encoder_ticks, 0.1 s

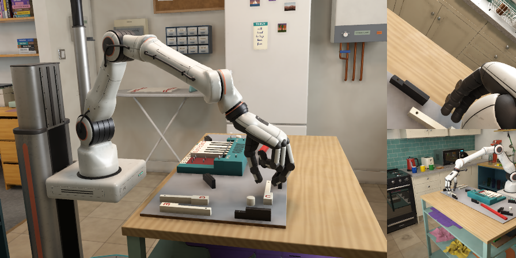R joints 27 26 85 15 44 -54, 718 -245 64, 0 1 -100, 100 -1 0, 24, tips 21 44 177, 34 89 178, 9 89 178, -14 57 94, -31 55 84. Torso joints 409. Base. Camera 766 -1240 434, -24 94 -22, 97 24 -3
2355,2346,3017,2217,2550,1431,24,21,44,177,34,89,178,9,89,178,-14,57,94,-31,55,84,409,0,0,2048

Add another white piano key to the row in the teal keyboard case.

2353,2343,3022,2217,2540,1435,24,21,44,177,33,90,178,9,89,177,-14,57,94,-30,56,84,409,0,0,2048
